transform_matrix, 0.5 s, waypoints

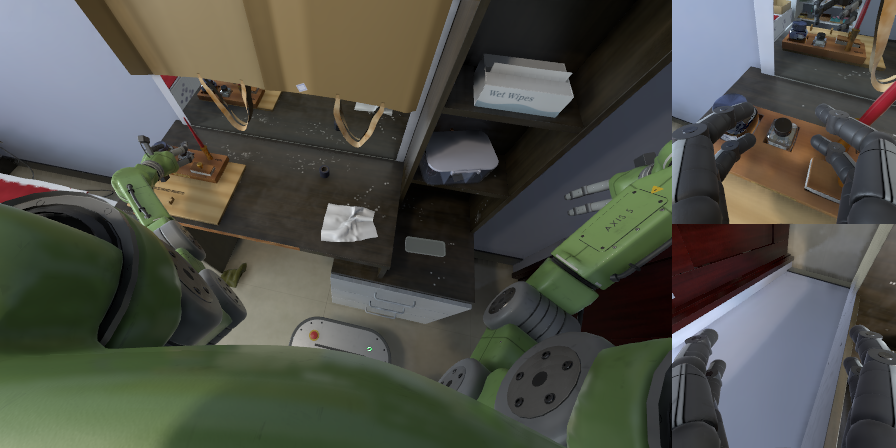R 512 -503 295, 39 -39 -84, -11 88 -46, 126, tips 18 -74 147, 18 74 147, -18 74 147, -18 -74 147. L 568 676 97, 85 28 -45, 32 -95 2, 60, tips 18 38 147, 18 -38 147, -18 -38 147, -18 38 147. Base. Camera 95 15 758, 44 10 -89, 22 -98 0
right matrix: -0.915 -0.108 0.389 0.512 -0.269 0.881 -0.388 -0.503 -0.301 -0.460 -0.836 0.295; gripper: 0.126; thumb: 0.018 -0.074 0.147; index: 0.018 0.074 0.147; middle: -0.018 0.074 0.147; ring: -0.018 -0.074 0.147
left matrix: 0.422 0.321 0.848 0.568 0.164 -0.947 0.276 0.676 0.891 0.023 -0.453 0.097; gripper: 0.060; thumb: 0.018 0.038 0.147; index: 0.018 -0.038 0.147; middle: -0.018 -0.038 0.147; ring: -0.018 0.038 0.147
base: 0.000 0.000 0.000

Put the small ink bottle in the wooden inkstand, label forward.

right matrix: -0.915 -0.109 0.389 0.512 -0.269 0.882 -0.387 -0.503 -0.301 -0.459 -0.836 0.295
left matrix: 0.763 0.064 0.644 0.493 0.044 -0.998 0.046 0.674 0.645 -0.007 -0.764 0.136; gripper: 0.062; thumb: 0.018 0.039 0.147; index: 0.018 -0.039 0.147; middle: -0.018 -0.039 0.147; ring: -0.018 0.039 0.147
